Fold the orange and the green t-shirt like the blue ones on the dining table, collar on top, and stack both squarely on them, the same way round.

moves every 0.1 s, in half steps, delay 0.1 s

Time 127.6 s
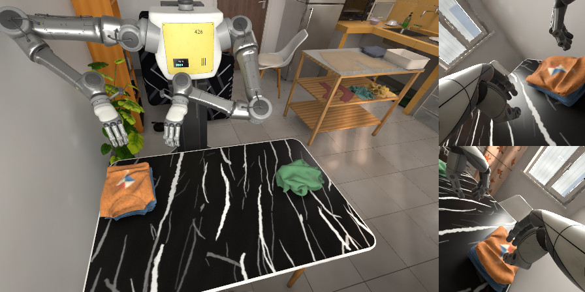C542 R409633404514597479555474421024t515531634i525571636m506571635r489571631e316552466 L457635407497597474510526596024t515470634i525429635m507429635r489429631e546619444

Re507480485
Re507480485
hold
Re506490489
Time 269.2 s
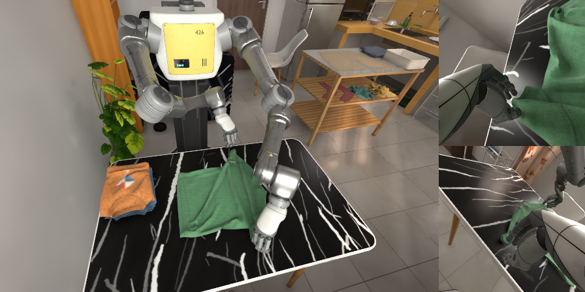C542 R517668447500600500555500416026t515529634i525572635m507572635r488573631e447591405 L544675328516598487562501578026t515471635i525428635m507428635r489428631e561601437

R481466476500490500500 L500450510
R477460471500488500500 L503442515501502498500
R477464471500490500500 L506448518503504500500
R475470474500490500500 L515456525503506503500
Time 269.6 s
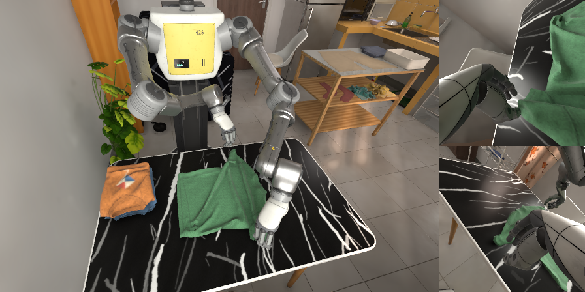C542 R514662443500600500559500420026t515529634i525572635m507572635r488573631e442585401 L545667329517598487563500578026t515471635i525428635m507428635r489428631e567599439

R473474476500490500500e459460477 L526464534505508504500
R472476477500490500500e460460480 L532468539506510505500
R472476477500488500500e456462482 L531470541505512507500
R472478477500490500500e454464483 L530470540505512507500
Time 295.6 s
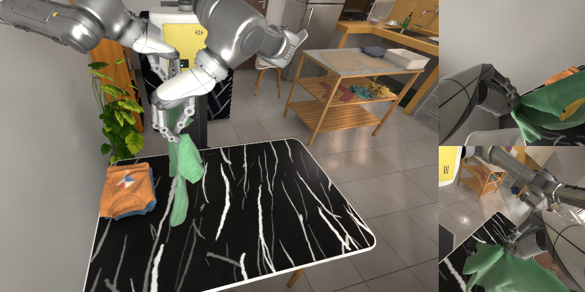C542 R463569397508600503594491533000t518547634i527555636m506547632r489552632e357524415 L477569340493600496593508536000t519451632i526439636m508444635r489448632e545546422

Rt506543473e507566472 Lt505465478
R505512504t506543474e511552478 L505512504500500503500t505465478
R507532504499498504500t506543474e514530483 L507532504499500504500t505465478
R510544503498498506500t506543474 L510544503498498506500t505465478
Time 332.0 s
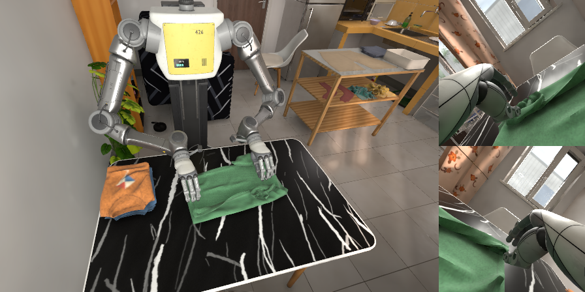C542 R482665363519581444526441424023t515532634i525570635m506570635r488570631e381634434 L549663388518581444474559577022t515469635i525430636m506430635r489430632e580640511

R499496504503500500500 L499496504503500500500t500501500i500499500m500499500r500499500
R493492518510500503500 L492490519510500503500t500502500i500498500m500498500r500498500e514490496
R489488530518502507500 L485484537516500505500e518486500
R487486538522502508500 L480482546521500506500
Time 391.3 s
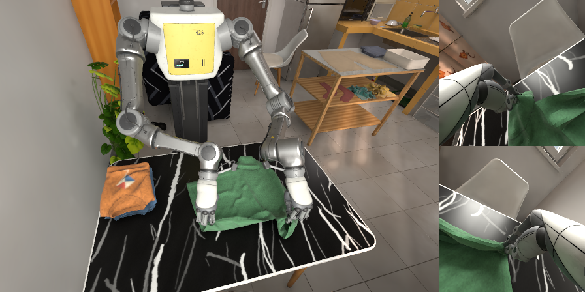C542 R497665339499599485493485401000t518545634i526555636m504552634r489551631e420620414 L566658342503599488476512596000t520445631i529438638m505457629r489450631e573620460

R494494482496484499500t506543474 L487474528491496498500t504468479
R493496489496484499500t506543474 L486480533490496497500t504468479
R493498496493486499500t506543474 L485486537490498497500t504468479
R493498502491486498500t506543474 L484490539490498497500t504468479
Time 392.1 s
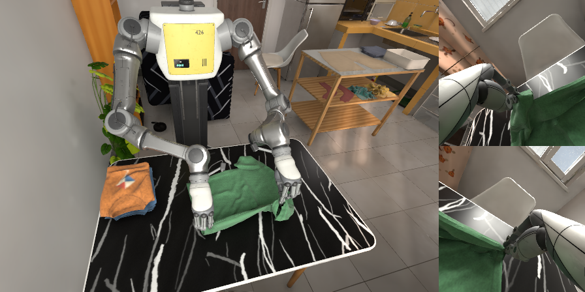C542 R495665335503597476515475404000t518545634i526555636m504552634r489551631e410620413 L561651356508596473473528592000t520445631i529438638m505457629r489450631e576630475

R493502512490488497500t506542474 L485504537491498498500t504468479
R493504515490490497500t506542474 L485510537491498495500t504468479
R493504515490490497500t506542474e476506507 L484512536491498495500t504468479
R493506515491490495500t506542474 L484514536490498497500t504468478
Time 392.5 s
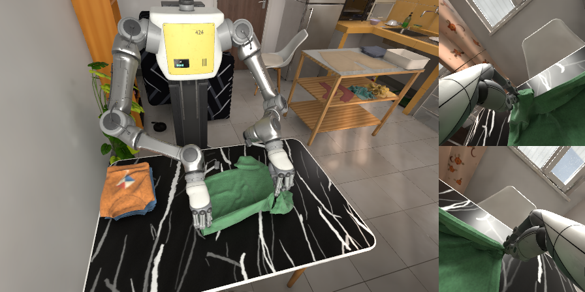C542 R494665336507595470522469407000t518545634i526555636m504552634r489551631e404622415 L558652363510594467471534590000t520445631i529438638m505457629r489450631e575636484

R491504514491490495500t506542474 L484514536490498497500t504468478
R493504515490492497500t506542474 L485516537490496497500t504468478
R493506515490492497500t506542474 L485518534490496497500t504468479
R493508515493492496500t506542474 L486522533490498497500t504468479
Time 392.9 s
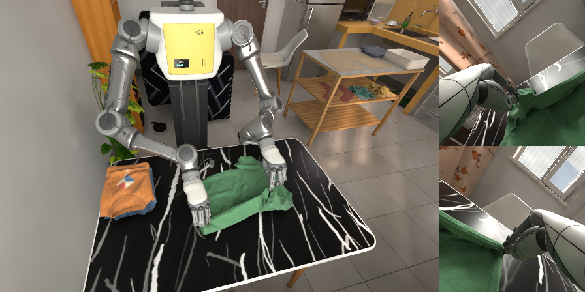C542 R492666339512593464527462412000t518545634i526555636m504552634r489551631e399624417 L555654370513591461471542586000t520445631i529438638m505457629r489450631e572641493

R493510515494494498500t506542474 L487526528491498495500t504468479e484518536
R493510515494494498500t506542474 L490528528491496495500t504468479e482518534
R494508513493496496500t506542474 L490528528490496497500t504468479e478518536
R494510513493496496500t506542474 L490528525490498497500t504468479
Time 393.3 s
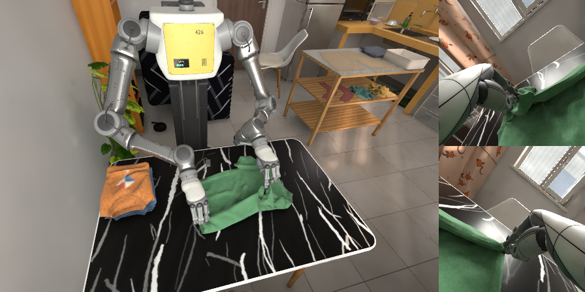C542 R491668342515590459531457415000t518545634i526555636m504552634r489551631e395627420 L552660377517587455470549582000t520445631i529438638m505457629r489450631e568646502

R495510512494496498500t506542474 L491532521490498497500t504468479
R495512512494498498500t506542474 L492536519490498497500t504468479
R495512509494500498500t506542474 L493536518490500497500t504468479
R498508506t506542474 L495524512493500496500t504468479
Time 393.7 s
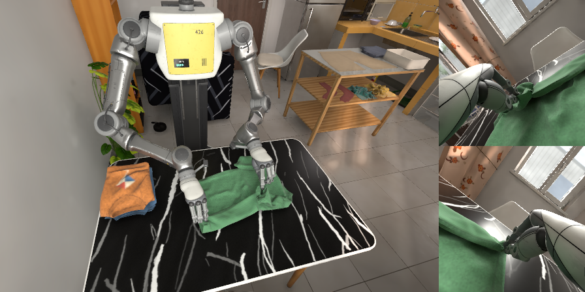C542 R490671344518588456533452418000t518545634i526555636m504552634r489551631e393629424 L551666381520583449470555578000t520445631i529438638m505457629r489450631e562650510

Rt506542474 Lt504468479
Rt506542474 Lt504468479
Rt506542474 L499498502t504468479
Rt506542474 Lt504468479
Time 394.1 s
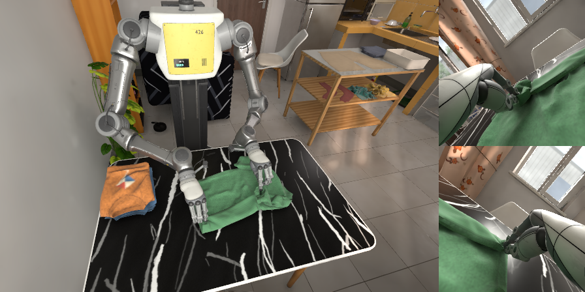C542 R490672345518587454532450419000t518545634i526555636m504552634r489551631e393631425 L550671383522581445471559575000t520445631i529438638m505457629r489450631e560651512

Rt506542474 Lt504468479
Rt506542474 Lt504468479
Rt506542474 Lt504468479
Rt506542474 Lt504468479
Rt506542474 Lt504468479
Rt506542474 Lt504468479
Rt506542474 Lt504468479
Rt506542474 Lt504468479
Rt506542474 Lt504468479
Rt506542474 Lt504468479
Rt506542474 Lt504468479
Rt506542474 Lt504468479
Rt506542474 Lt504468479
Rt506542474 Lt504468479
Rt506542474 Lt504468479
Rt506542474 Lt504468479
Rt506542474 Lt504468479
Rt506542474 Lt504468479
Rt506542474 Lt504468479
Rt506542474 Lt504468479
Rt506542474 Lt504468479
Rt506542474 L498500509t504468479
Rt506542474 L497502516t504468479
Rt506542474 L496504517t504468479
Rt506542474 L496504517499500502500t504468479
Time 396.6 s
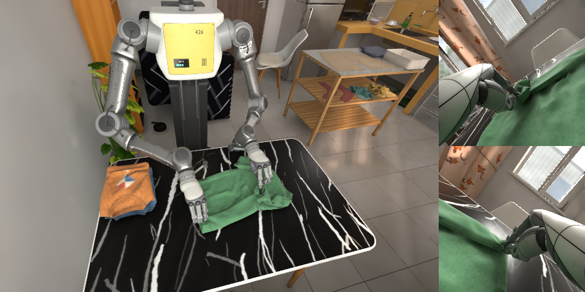C542 R490672345518587454532450419000t518545634i526555636m504552634r489551631e393631425 L550671384522581445471559575000t520445631i529438638m505457629r489450631e560651514

Rt506542474 L496504517t504468479
Rt506542474 L496502517t504468479
Rt506542474 L495500512t504468479e506498505
Rt506542474 L498500506t504468479e508498499
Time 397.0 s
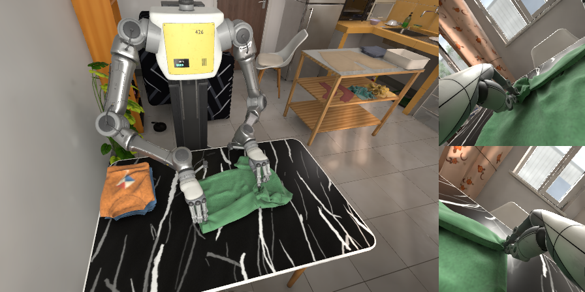C542 R490672345518587454532450419000t518545634i526555636m504552634r489551631e393631425 L549672388521581445470559575000t520444631i529438638m505457629r489450631e559652518

Rt506542474 Lt504468479e503498497
R499498502t506542474 Lt504468479
Rt506542474 Lt504468479
Rt506542474 Lt504468479
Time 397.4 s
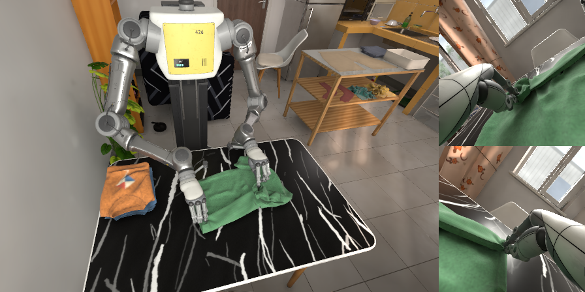C542 R490672345518587454532450419000t518545634i526555636m504552634r489551631e393630425 L549672388521581445470559575000t520444631i529438638m505457629r489450631e560651518

Rt506542474 Lt504468479
Rt506542474 Lt504468479
Rt506542474 Lt504468479
Rt506542474 Lt504468479
Rt506542474 Lt504468479
Rt506542474 Lt504468479
Rt506542474 Lt504468479
Rt506542474 Lt504468479
Rt506542474 Lt504468479
Rt506542474 Lt504469479
Rt506542474 Lt504469479
Rt506542474 Lt504468479
Rt506542474 Lt504468479
Rt506542474 Lt504469479
Rt506542474 Lt504469479
Rt506542474 Lt504469479
Rt506542474 Lt504469479
Rt506542474 Lt504469479
Rt506542474 Lt504469479
Rt506542474 Lt504469479
Rt506542474 Lt504469479
Rt506542474 Lt504469479
Rt506542474 Lt504469479
Rt506542474 Lt504469479
Rt506542474 Lt504469479
Rt506542474 Lt504469479
Rt506542474 Lt504469479
Rt506542474 Lt504469479
Rt506542474 Lt504469479
Rt506542474 Lt504469479
Rt506542474 Lt504469479
Rt506542474 Lt504469479
Rt506542474 Lt504469479
Rt506542474 Lt504469479
Rt506542474 Lt504469479
Rt506542474 Lt504469479
Rt506542474 L500498500t504469479
Rt506542474 L501498496502500501500t504469479
Rt506542474 L502498488t504469479
Rt506542474 L503496484503500500500t504469479
Rt506542474 L504496483504500501500t504469479
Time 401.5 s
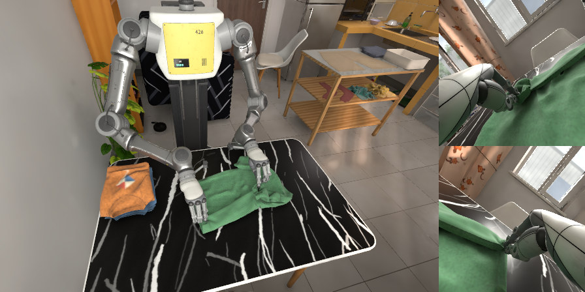C542 R490672345518587454532450419000t518545634i526555636m504552634r489551631e393631425 L549672387521581446470558576000t520444631i529438638m505457629r489450631e560651516

Rt506542474 L504498485504500501500t504469479
Rt506542474 L504498485t504469479
Rt506542474 L502498491t504469479
Rt506542474 Lt504469479
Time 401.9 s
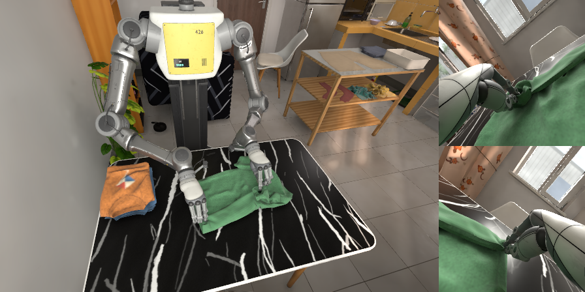C542 R490672345518587454532450419000t518545634i526555636m504552634r489551631e393631425 L550672383520583448470556577000t520444631i529438638m505457629r489450631e561650512

Rt506542474 Lt504469479
Rt506542474 Lt504469479
Rt506542474 Lt504469479
Rt506542474 Lt504469479
Rt506542474 L499498502502500501500t504469479
Rt506542474 Lt504469479
Rt506542474 Lt503473482i490530486m500499500r500497500
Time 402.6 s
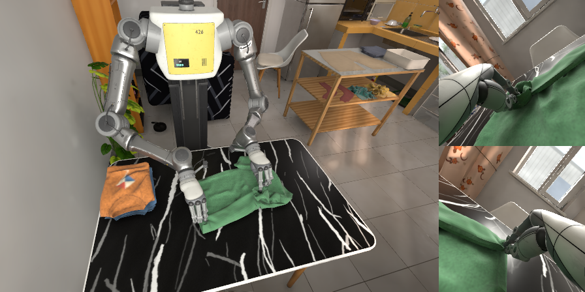C542 R490672345518587454532450419000t518545634i526555636m504552634r489551631e393631425 L550672383520583448470556577000t520444631i529438638m505457629r489450631e561650512

Rt506542474 Lt499492495i494513495m501491504r500492501
Rt506542474 Lt496516502i496499498m501479506r500481503
Rt506542474 Lt496525504i497492498m501478505r500488500
Rt506542474 Lt495527504i496492497r500491499
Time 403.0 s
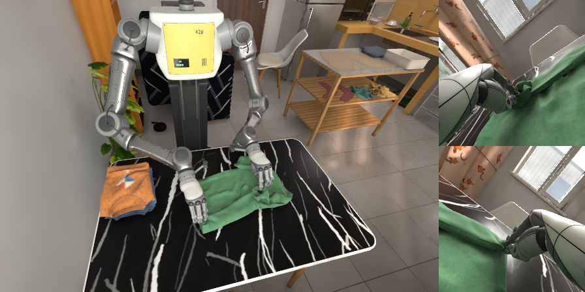C542 R490672345518587454532450419000t518545634i526555636m504552634r489551631e393631425 L550672383520583448470555578000t519446630i528436637m505447632r489440633e561650512

Rt506542474 Lt497515502i498493499m501492501r500496499
Rt506542474 Lt499503501i499498500
Rt506542474 Lt500498500
Rt506542474 Li501502500
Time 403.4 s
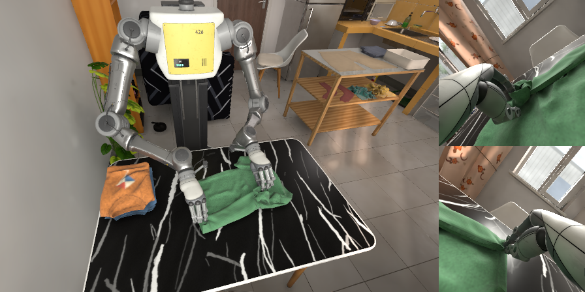C542 R490672345518587454532450419000t518545634i526555636m504552634r489551631e393631425 L550672383520583448470555578025t515471634i524429635m506431635r488431632e561650512

Rt506542474
Rt506542474 Li500501500
Rt506542474
Rt506542474
Rt506542474
Rt506542474
Rt506542474
Rt506542474
Rt506542474
Rt506542474
Rt506542474 L498494506
Rt506542474 L495490516498500499500
Rt506542474 L493486525
Rt506542474 L494484526500500500500
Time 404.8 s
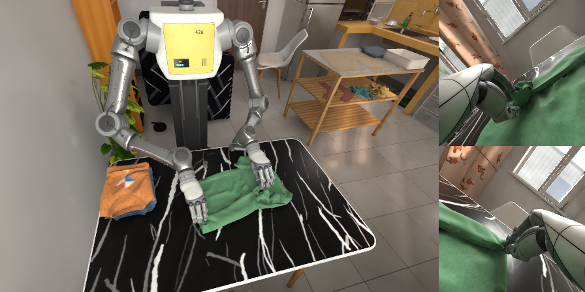C542 R490672345518587454532450419000t518545634i526555636m504552634r489551631e393631425 L550671384520583448470556577022t515469634i525431635m507430635r488430632e561651513

Rt506542474 L497480523506500502500
Rt506542474 L499476517512500505500
Rt506542474 L501474514515500504500e527488486
Rt506542474 L501474514516500505500
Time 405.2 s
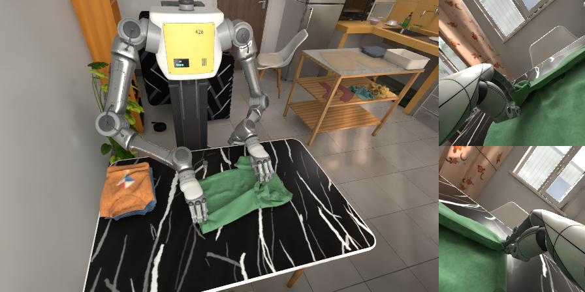C542 R490672345518587454532450419000t518545634i526555636m504552634r489551631e393631425 L549668389519585451469552579022t515469634i525430635m507430635r488430632e562650515

Rt506542474 L502474510518500507500
Rt506542474 L506476502519500508500
Rt506542474 L508476496522500508500
Rt506542474 L509476495524500509500
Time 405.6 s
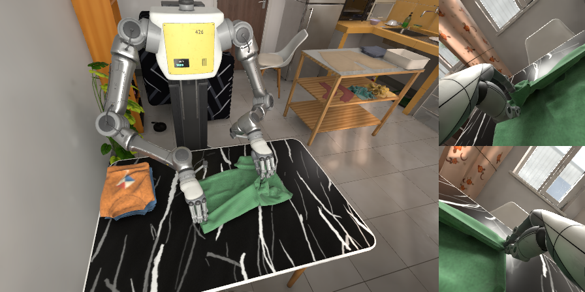C542 R490672345518587454532450419000t518545634i526555636m504552634r489551631e393631425 L549663391515591461467542585022t515469634i525430635m507430635r488430632e568647511

Rt506542474 L509476492524500509500
Rt506542474 L508476494524500509500
Rt506542474 L507480495518500507500
Rt506542474 L503488500509500502500
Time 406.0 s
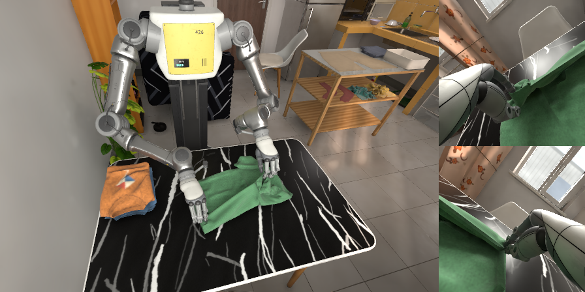C542 R490672345518587454532450419000t518545634i526555636m504552634r489551631e393631425 L551659390507598479465522591022t515469634i525430635m507430635r488430632e572643501

Rt506542474 L500494503503500500500
Rt506542474
Rt506542474 L500498500
Rt506542474
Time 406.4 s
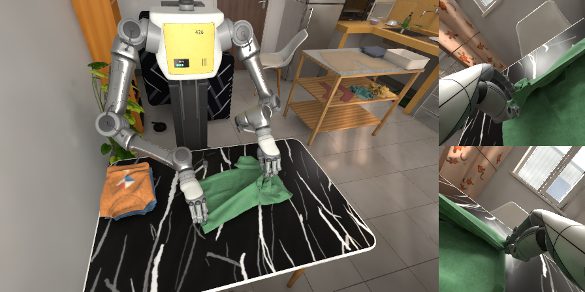C542 R490672345518587454532450419000t518545634i526555636m504552634r489551631e393631425 L552658390506598484465518592022t515469634i525430635m507430635r488430632e573642498

Rt506542474
Rt506542474
Rt506542474 Lt500498500i500503500m500502500r500504500
Rt506542474 L500498497t501495500i500505500m500505500r500506500
Rt506542474 L501498493i500506500r500506500
